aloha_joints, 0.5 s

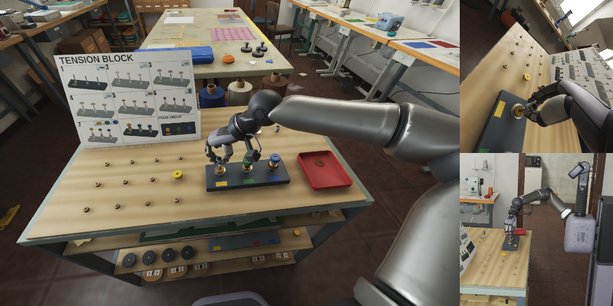R joints 131 46 61 111 -56 -46 -14, 452 -21 101, 1 1 -100, 40 91 1, 10, tips 12 28 104, 20 49 105, 5 51 105, -8 36 47. Torso joints 619. Base. Head -7 47. Camera 130 -11 472, 68 -8 -73, -12 -99 0
[2.284, 0.808, 1.062, 1.944, -0.974, -0.800, -0.238, 0.12, 0.012, 0.028, 0.104, 0.020, 0.049, 0.105, 0.005, 0.051, 0.105, -0.008, 0.036, 0.047, 0.619, 0.000, 0.000, 0.000, -0.119, 0.819]

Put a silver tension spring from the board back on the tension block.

[2.279, 0.810, 1.052, 1.954, -0.985, -0.784, -0.234, 0.00, 0.013, 0.037, 0.102, 0.019, 0.044, 0.103, 0.005, 0.046, 0.103, -0.008, 0.036, 0.047, 0.619, 0.000, 0.000, 0.000, -0.119, 0.819]
